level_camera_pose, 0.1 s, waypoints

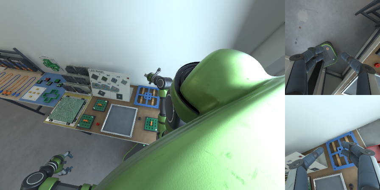R 73 594 526, 1 78 62, 86 31 -40, 45, tips 0 -32 145, 12 31 147, -12 31 147. L -485 778 -45, -1 100 -1, -16 1 99, 46, tips 0 32 145, 12 -31 147, -12 -31 147. Base. Head -41 58. Camera 1758, 0 85 53, 100 0 0
R518649381501578562586531460045t500500500i500500500m500500500 L379695239499600499484501599046t500500500i500500500m500500500 B500500500 E500500

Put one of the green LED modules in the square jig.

R516661364497595530590515460046 L379695238500600500482500598046
